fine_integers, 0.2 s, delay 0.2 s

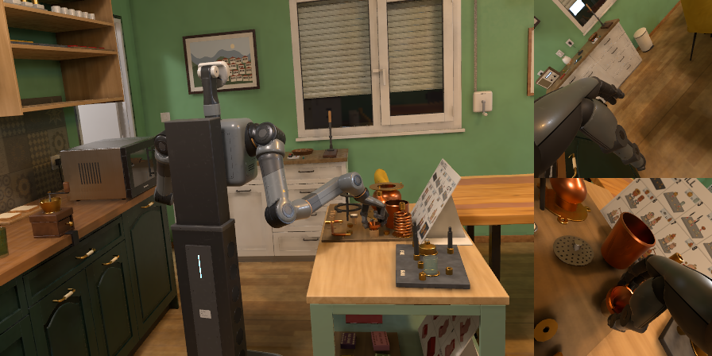R 305 -554 845, 0 0 -100, 65 -76 0, 49, tips 17 12 124, 26 77 125, 6 78 125, -13 40 60. L 520 346 1056, 1 0 -100, -100 9 -1, 96, tips 17 13 122, 29 -106 123, 6 -107 125, -18 -107 121. Base. Camera -1669 -895 1464, 91 37 -20, 36 -93 -8
30524,-55431,84504,29463,10879,55,4863,1661,1208,12360,2626,7688,12492,560,7753,12460,-1325,4037,6048,51995,34594,105580,-21163,23186,-80,9600,1686,1263,12196,2906,-10596,12350,560,-10688,12460,-1799,-10703,12099,0,0,0

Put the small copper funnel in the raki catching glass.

29266,-55809,88629,29739,10324,107,3372,1682,2304,12264,2631,7117,12439,560,7236,12367,-1326,4138,5704,52007,34590,105576,-21164,23185,-79,9600,1683,1261,12196,2905,-10594,12350,560,-10686,12460,-1799,-10705,12098,0,-1,0
